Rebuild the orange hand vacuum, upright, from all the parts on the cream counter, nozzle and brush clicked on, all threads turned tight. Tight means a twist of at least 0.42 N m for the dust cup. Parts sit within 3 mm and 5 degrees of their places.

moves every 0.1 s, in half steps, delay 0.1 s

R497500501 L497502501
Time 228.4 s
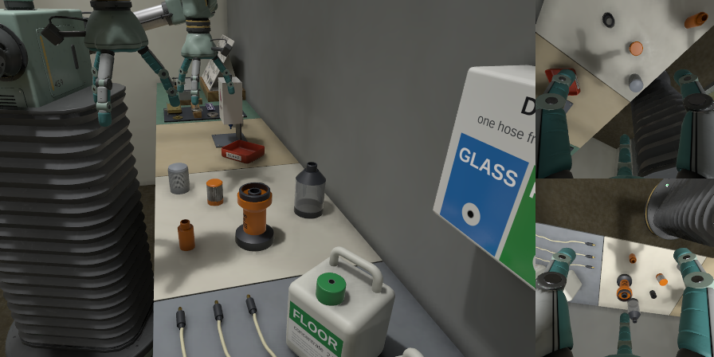C526 R439541407500600500506500600142t500418647i571541647m429541647e378472375 L456556496500600500493500400142t500582647i571459647m429459647e444505564

B501498500
B503492500
B506483500
B509474500
B512466500
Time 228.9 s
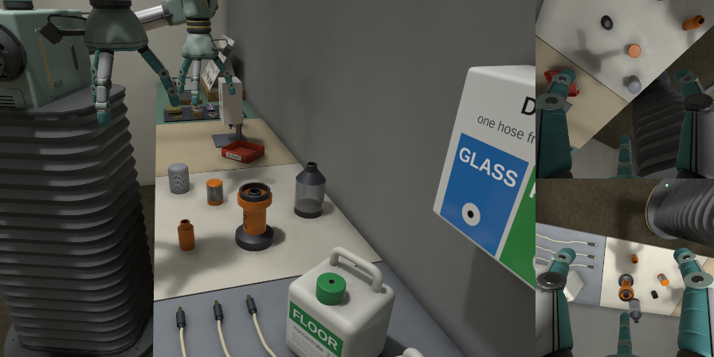C526 R440541404500600500506500600142t500418647i571541647m429541647e379471372 L458556492500600500493500400142t500582647i571459647m429459647e445505561

B515459500
B517452500
R498502499 L498500499 B519446500
B521441500
B522438499
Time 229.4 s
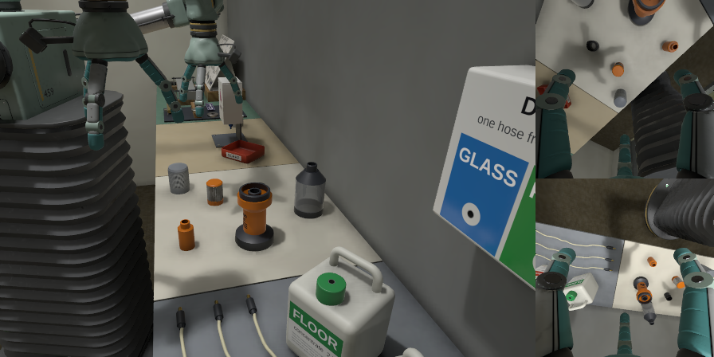C526 R447541379500600500506500600142t500418647i571541647m429541647e385472350 L464556468500600500493500400142t500582647i571459647m429459647e451505539

B523436499
B523434500
B524433500
B523434500
B523437499
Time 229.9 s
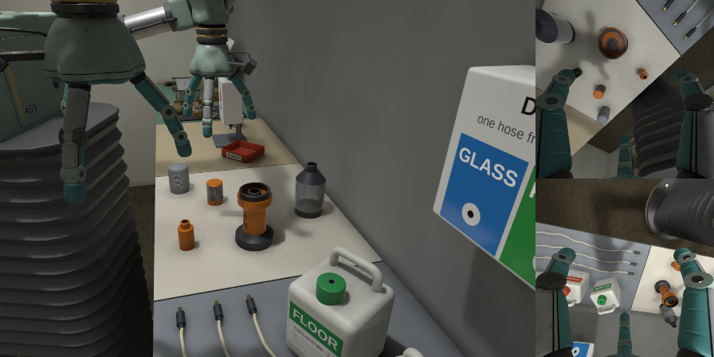C526 R457541345500600500507500600142t500418647i571541647m429541647e394472316 L474556433500600500493500400142t500582647i571459647m429459647e461505506

B521440500
B520445500
B518450500
B516457500
B513463500
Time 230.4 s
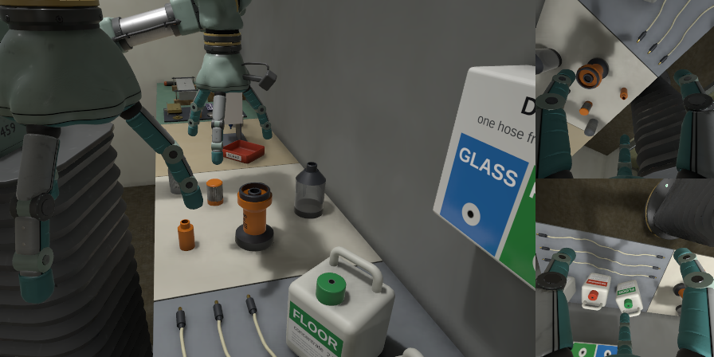C526 R465541315500600500507500600142t500418647i571541647m429541647e403472286 L482556404500600500493500400142t500582647i571459647m429459647e470505475

B510471500
B507480500
B504489500
hold
hold
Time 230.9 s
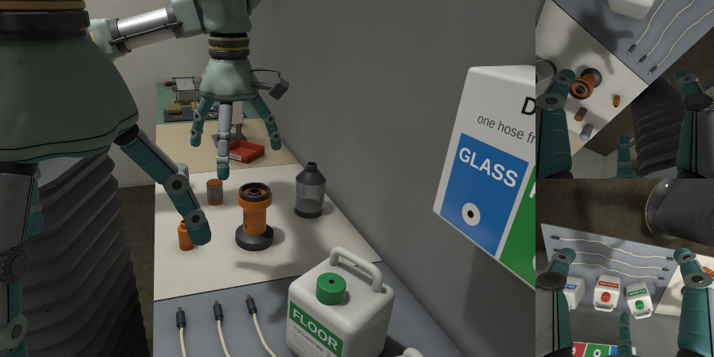C526 R468541304500600500507500600142t500418647i571541647m429541647e406471272 L486556392500600500493500400142t500582647i571459647m429459647e473505462

hold
hold
hold
L496506509t500492500i493504500m507504500
L491512525t500488500i489506500m511506500
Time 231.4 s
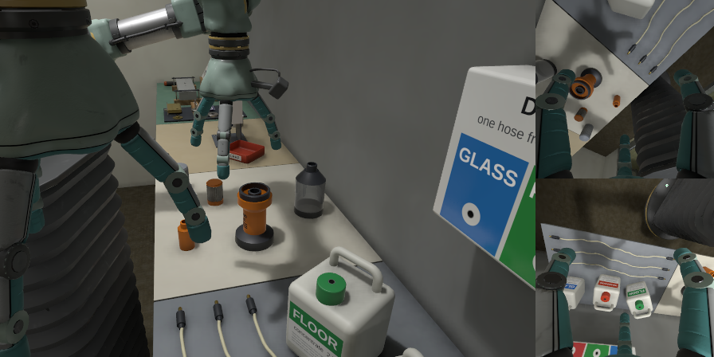C526 R468541304500600500507500600142t500418647i571541647m429541647e406472272 L486556393500600500493500400142t500582647i571459647m429459647e473505461

L485524548t500489500i490506500m510506500
L481536568t500491500i491505500m509505500
L477544582t500494500i490506500m510506500
L477546588t500495500i490506500m510506500
L477544588t500495500i491505500m509505500
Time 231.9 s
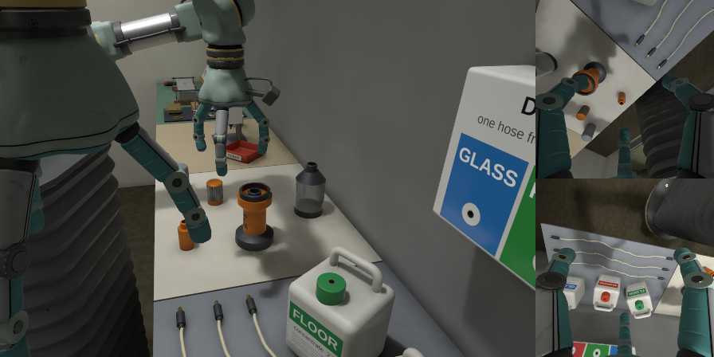C526 R468541304500600500507500600142t500418647i571541647m429541647e406472272 L483562404500600500493500400111t500565647i554469647m446469647e472508472

L475544587t500493500i490506500m510506500
L476544585t500492500i490506500m510506500
L476546585t500492500i490506500m510506500
L477546586t500492500i490506500m510506500
L476546585t500491500i496502500m504502500
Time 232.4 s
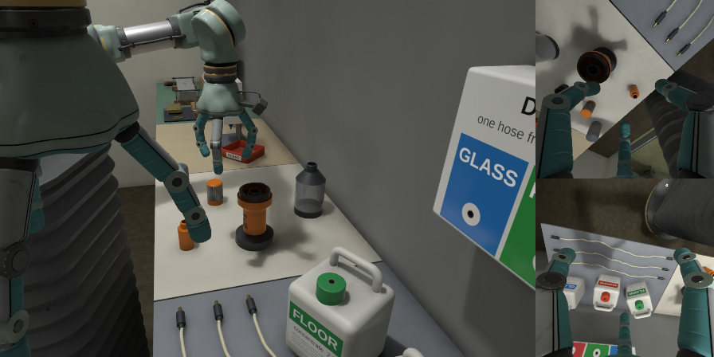C526 R468541304500600500507500600142t500418647i571541647m429541647e406472272 L478572423500600500493500400082t500555647i540477647m460477647e466515490

L476546585t500492500i495503500m505503500
L476544585t500489500
L476544585t500497499i493504498m507504498
L476544585t500486497i481511494m519511494
L476546585t500497499i498501499m502501499
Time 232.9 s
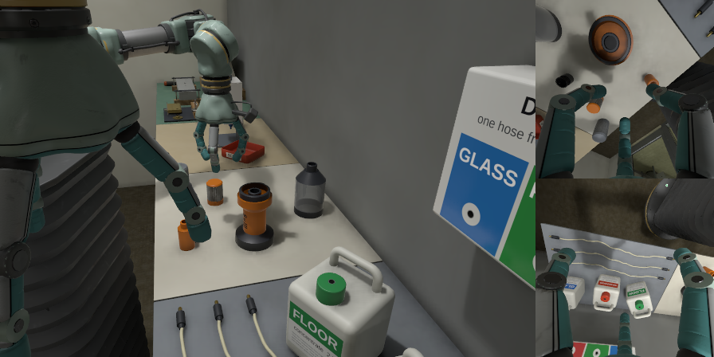C526 R468541304500600500507500600142t500418647i571541647m429541647e406472272 L473581441500600500493500400061t500543646i531482646m469482646e454521507

L476546585t500498501i506497502m494497502
L476546585i510494503m490494503
L476544585
L476544584
L476546584
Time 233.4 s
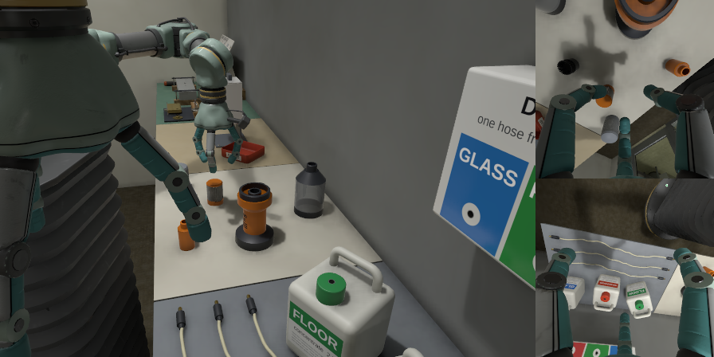C526 R468541304500600500507500600142t500418647i571541647m429541647e407472272 L469591460500600500493500400061t500539647i533481647m467481647e439526521

L477550582
L479556578
L481560564
L485560548
L490550528
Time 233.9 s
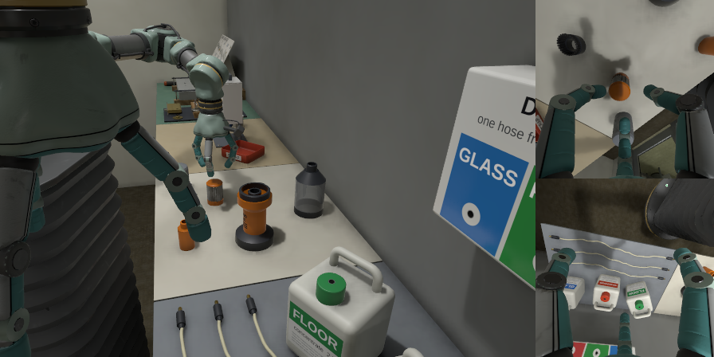C526 R468541304500600500507500600142t500418647i571541647m429541647e407472272 L465602476500600500493500400061t500539647i533481647m467481647e423530530

L494536513
L498520504
hold
hold
hold
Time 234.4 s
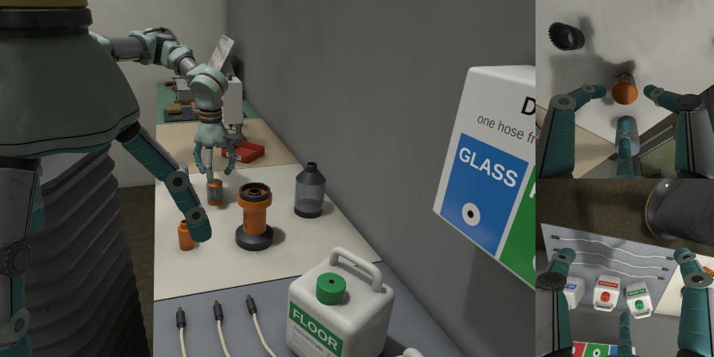C526 R468541304500600500507500600142t500418647i571541647m429541647e407472272 L464608479500600500493500400061t500539647i533481647m467481647e421532531

hold
hold
L496502498
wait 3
L498510499
L498518499
L498532499
L500542500
